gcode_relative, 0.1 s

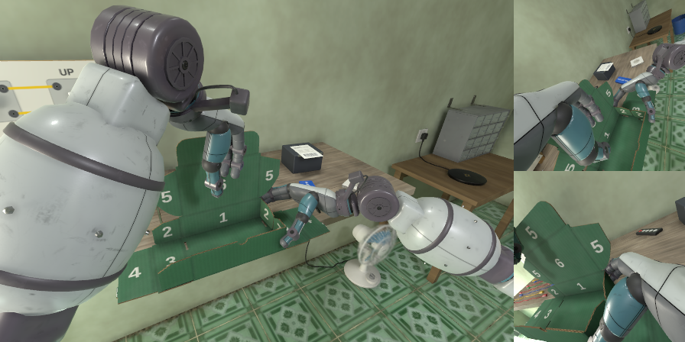R 879 -91 861, 2 89 -46, 100 -2 1, 119, tips 16 -15 149, 30 134 148, 7 134 154. L 847 31 1024, 8 -3 -100, -72 69 -8, 43, tips 21 -27 153, 30 -90 154, 6 -91 154. Base. Camera 454 161 1250, 79 -40 -46, -44 -90 2

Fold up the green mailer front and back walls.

T1 G91 G1 X0.0 Y0.0 Z0.0 A0.0 B0.0 C0.0 S113.4
T1 M100 (thumb) -0.9 -0.7 -0.2
T1 M100 (index) 0.7 -1.3 0.4
T2 G91 G1 X8.4 Y-0.3 Z19.5 A-2.3 B0.0 C3.6 S45.7
